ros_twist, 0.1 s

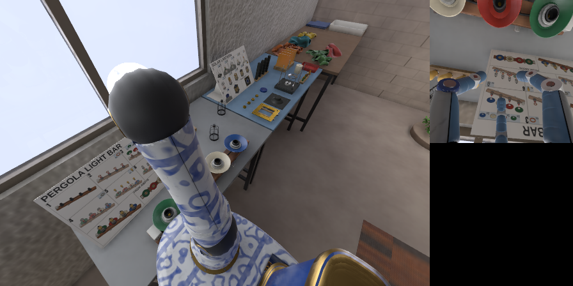R 446 -100 1068, 2 -1 -100, 33 94 0, 61, tips 0 -38 147, 34 19 147, -33 19 146. Base. Camera -12 90 1601, 40 -51 -76, -78 -62 0

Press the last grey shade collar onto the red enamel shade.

twist: {linear: {x: 0.157, y: 0.177, z: 0.132}, angular: {x: 0.00, y: 0.09, z: 0.30}}
gripper: {position: 0.062}
thumb: {thumb_x: 0.000, thumb_y: 0.000, thumb_z: 0.000}
index: {index_x: 0.000, index_y: 0.000, index_z: 0.000}
middle: {middle_x: 0.000, middle_y: 0.000, middle_z: 0.000}
cmd_vel: {linear: {x: 0.000, y: 0.000}, angular: {z: 0.00}}
